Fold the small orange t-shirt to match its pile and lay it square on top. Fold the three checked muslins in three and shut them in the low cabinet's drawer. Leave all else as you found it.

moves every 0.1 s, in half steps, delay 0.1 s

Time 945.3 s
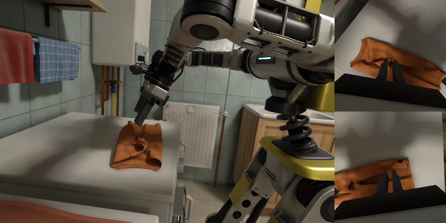C513 R473549450462592498494500600012e530491513 L479548406459591489475500597014e514479343

R487528482501500480500 L474524501502522477500
R487528482501500480500 L476522503503522479500
R488528484501500480500e474504464 L477522504503522479500
R488526484501500480500 L477522504503522476500
R488526484500500482500 L479522503503522476500
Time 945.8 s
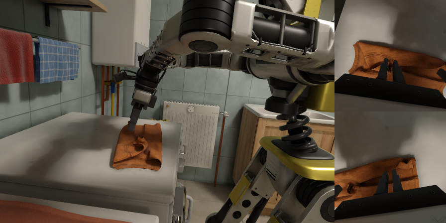C513 R469556446480598499494500600012e522493503 L473555407478597498495501600014e513486344

R490528485501500483500 L481522503501520480500
R493530492501500489500 L489526502501512489500
R499532498 L496530501
R500534500 L500534500
R500532500 L503532500500500500500
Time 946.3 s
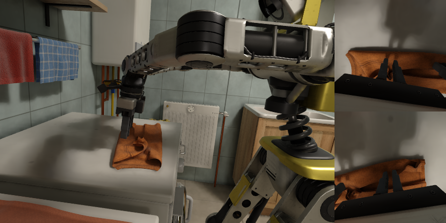C513 R468565443491600499494500600012e519497497 L469563407490599501507500600014e512492347

R500520500 L511520498
L521506497
L526500496
L527500495
L529500496
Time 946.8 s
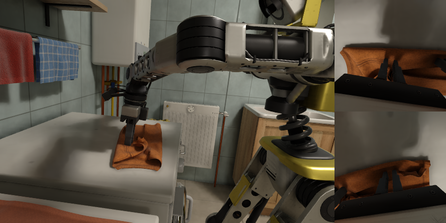C513 R468568443490600499494500600012e520498497 L474566407490599501507500600014e512492344

L527500498
L526500496
L526500496
L529500496
L529500496
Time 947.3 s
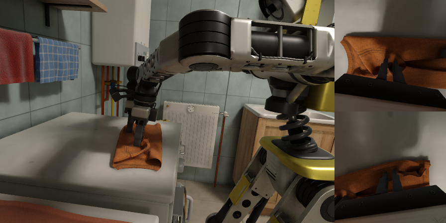C513 R468568443490600499494500600012e520498497 L482566406490599501507500600014e513491340

L527500498
L526500496
L526500496
L526502496
L527502498e502488493
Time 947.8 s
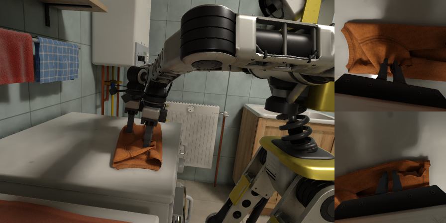C513 R468568443490600499494500600012e520498497 L489566405490599501507500600014e513491337

L527500498e502490493
L527500498
L526500496
L526500496
L526502496
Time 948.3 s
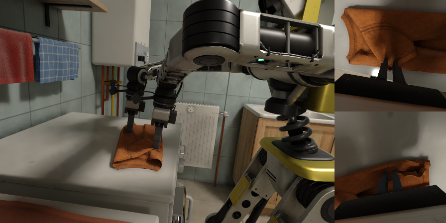C513 R468568443490600499494500600012e520499497 L496566404490599501507500600014e514489336

L526502496
L524498497
L510480499
L496466501
L493474501
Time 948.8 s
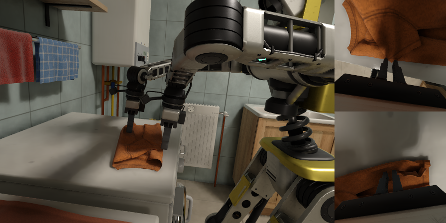C513 R468568443490600499494500600012e520499497 L501563403490599501507500600014e514487334

L498490501
hold
L500500500
Re500492497 L498498501
L494480500
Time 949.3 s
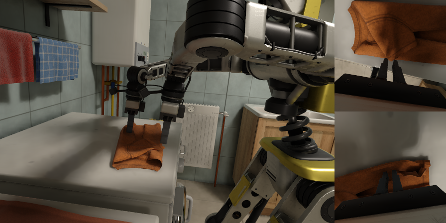C513 R468568443490600499494500600012e520498497 L501561403490600501507500600014e514485334

R497498503 L484468500
R489488518 L453484501
R476472534 L421506500
R473468542 L405518498
R474472541 L411520498
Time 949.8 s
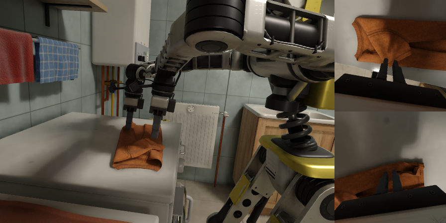C513 R464564448490600499494500600012e520496499 L488558403491600501507500600014e514486337

R479492534 L443526499
R485514526 L480532501
R490526522 L497534500
R491524521 L500532500
R504516520 L500520500
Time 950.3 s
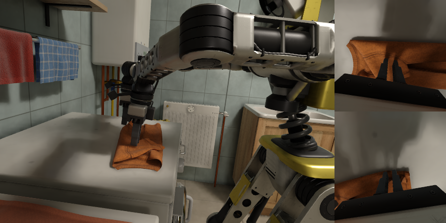C513 R460565456490600499494500600012e521497500 L478566403490600501507500600014e513491340

R517506517 L501508502
R523500514
R524500516
R524500516
R526500515
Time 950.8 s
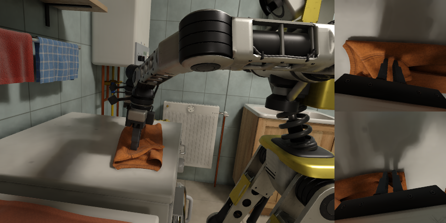C513 R465567461490599499494500600012e525497507 L478568403490600501507500600014e513492340

R525500513
R523502514
R524502516
R524502516
R524500516
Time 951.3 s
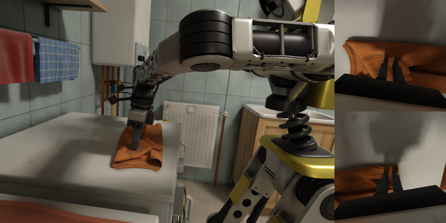C513 R471567465490599499494500600012e530497513 L478567403490600501507500600014e513492340

R526502515
R526502515
R524502516
R524500516
R523498514 L500496500
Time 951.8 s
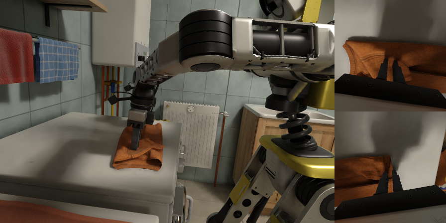C513 R478567469490599499494500600012e536496518 L478567403490600501507500600014e513492340

R516482510 L500480500
R507464505 L500464500
R503454503 L500456500
R504452502501500502507 L503452500500500503505
R506444489501500513500 L512444508501500513500
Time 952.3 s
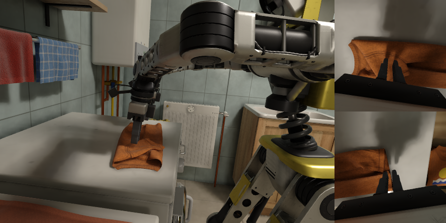C513 R481559471490599499494500600013e539493521 L478560403490599501507500600015e513487339

R507436478498500525505e520474517 L523436512500498524505
R509432471497500530500 L530432516502496530500
R509432468498500531506 L529432518502496530506
R509432468499500530500 L529434518502498530500
R508436472498500528500 L527436516501498528500e512448508
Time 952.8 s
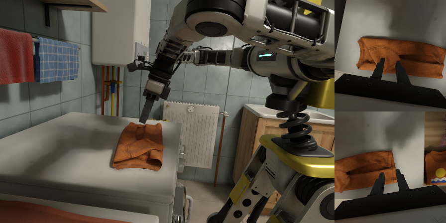C513 R484540464464593498494500600030e544487525 L486540408464593502504500600030e515474337

R504460483499500517500e508488506 L518460511500498518500
R502488496500500506500 L507486505
R499500498
hold
R499502493500500497497 L500502497500500500497
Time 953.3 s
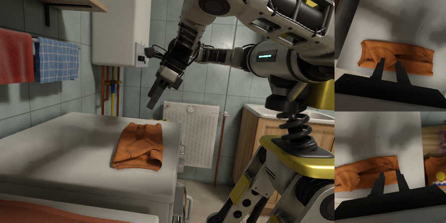C513 R484535461456590498494500600030e545486525 L488535409456590502504500600030e516469338

R491512460501500492500 L504514489500498506500
R484522424501500486500 L509526479501498510500
R484528405501498483500 L509532474501498513500
R484528405501500483496 L510532472501496513497
R484526405500500484500e432498413 L512530474499496514500
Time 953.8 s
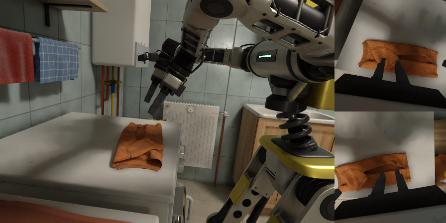C513 R481540443468595498494500600023e528487510 L490541404448586501501500600024e516471335

R483526404500500484500e441500411 L510530472499496514500
R484524405501500483500 L509530474499496514500
R484526405501500483497 L509530474501496513496
R482526407500498484500 L512530474501496513500
R482526407500498484500 L512530474499496514500
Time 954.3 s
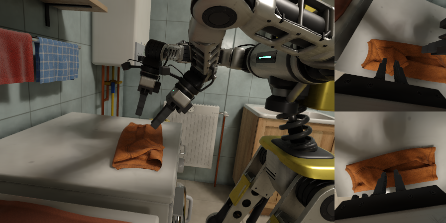C513 R476547417483599499493500600020e514489483 L493549396438578498498500600020e516476332

R484526405500500484500 L512530474499496514500e495518504
R484526405500500484495 L509530474499496514496
R484526408500500484500 L510530475501496513500
R483526414501500486500 L512530477499498511500
R491530444501500492500 L503528482499498508500
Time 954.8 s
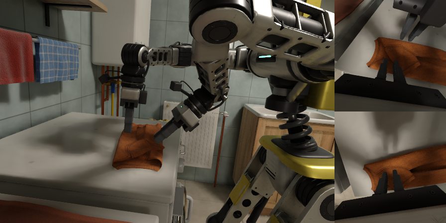C513 R473554394498600500494500600015e512494452 L495557390429570496494500600016e515483333

R502536477 L493528492
R504542499 L490528501
R506542500 L490528501
R506542500 L492526499e498514507
R507538499 L492524499e498510510
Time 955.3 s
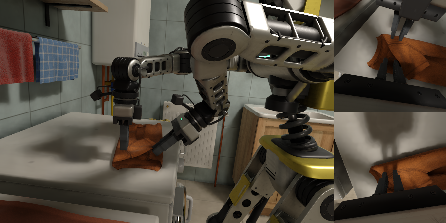C513 R473565388500600500494500600015e513500448 L493565389427568495494500600016e514488333

R502526499 L500518500
R494510500 L508506501
R490502501 L513502499
R487502501 L514502501
R489502499 L514502501
